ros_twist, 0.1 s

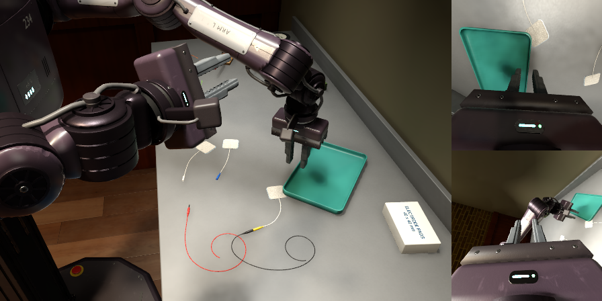R 490 -174 393, 56 82 -10, 29 -31 -91, 24. L 648 46 54, 4 8 -100, -86 51 0, 24. Camera 502 -642 636, -2 78 -63, 100 1 -2

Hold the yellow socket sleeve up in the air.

right_twist: {linear: {x: 0.000, y: 0.000, z: 0.000}, angular: {x: 0.00, y: 0.00, z: 0.00}}
right_gripper: {position: 0.024}
left_twist: {linear: {x: -0.001, y: 0.001, z: -0.010}, angular: {x: 0.00, y: 0.00, z: 0.00}}
left_gripper: {position: 0.024}
